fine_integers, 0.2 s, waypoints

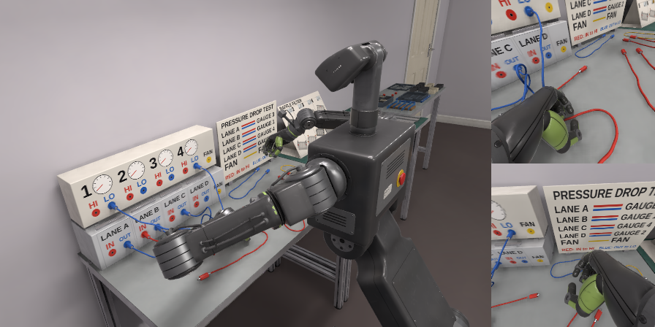R 487 -192 187, 12 58 -81, 94 -33 -10, 4, tips 18 33 106, 18 61 108, 6 43 74, -10 40 67, -21 39 60. L 384 88 3, -13 -43 -89, -96 29 0, 5, tips 18 -33 107, 18 -61 108, 6 -44 74, -10 -40 66, -21 -39 60. Base. Camera -299 785 738, 62 -66 -42, -75 -66 -6
48664,-19201,18651,-21777,-14892,-6150,422,1763,3309,10608,1825,6137,10801,649,4325,7415,-1007,4027,6653,-2146,3871,5996,38442,8751,318,16284,-22036,3870,455,1789,-3270,10658,1798,-6085,10773,635,-4364,7400,-973,-4010,6610,-2122,-3925,5963,0,0,0

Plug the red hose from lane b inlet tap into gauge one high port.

48653,-19164,18659,-21774,-14889,-6154,419,1765,3323,10656,1834,6132,10808,640,4305,7373,-1022,4074,6614,-2133,3864,5995,38850,8597,-636,16324,-22000,3923,459,1795,-3246,10579,1847,-6141,10805,624,-4402,7458,-983,-3937,6613,-2135,-3928,5933,-1,-1,-1
